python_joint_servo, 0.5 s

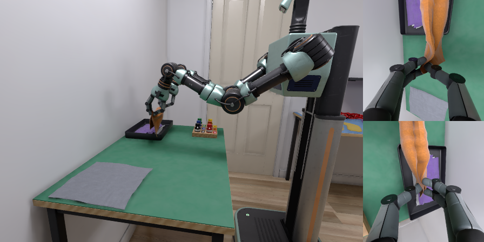R joints 46 -14 73 -5 -93 5, 708 -103 181, 43 14 -89, 90 -1 44, 0, tips 0 -11 143, 12 5 145, -12 6 145. L joints 47 -15 71 -6 -92 5, 710 92 179, 43 -14 -89, -90 1 -43, 0, tips 0 10 143, 12 -2 146, -12 -3 143. Torso joints 669. Base. Camera 400 1035 386, 16 -96 -24, -99 -17 2
right.servo_j([0.799, -0.237, 1.281, -0.086, -1.620, 0.081])
right.gripper.move(0.000)
right.move_thumb(0.000, -0.011, 0.143)
right.move_index(0.012, 0.005, 0.145)
right.move_middle(-0.012, 0.006, 0.145)
left.servo_j([0.813, -0.256, 1.245, -0.103, -1.607, 0.081])
left.gripper.move(0.000)
left.move_thumb(0.000, 0.010, 0.143)
left.move_index(0.012, -0.002, 0.146)
left.move_middle(-0.012, -0.003, 0.143)
torso.move(0.669)
base.move(0.000, 0.000, 0.000)

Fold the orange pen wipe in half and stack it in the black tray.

right.servo_j([0.798, -0.239, 1.282, -0.089, -1.620, 0.081])
right.move_thumb(0.000, 0.007, 0.133)
right.move_index(0.012, -0.009, 0.138)
right.move_middle(-0.012, -0.008, 0.137)
left.servo_j([0.812, -0.255, 1.248, -0.101, -1.608, 0.081])
left.move_thumb(0.000, -0.008, 0.133)
left.move_index(0.012, 0.018, 0.136)
left.move_middle(-0.012, 0.006, 0.138)
base.move(0.039, -0.107, -0.002)
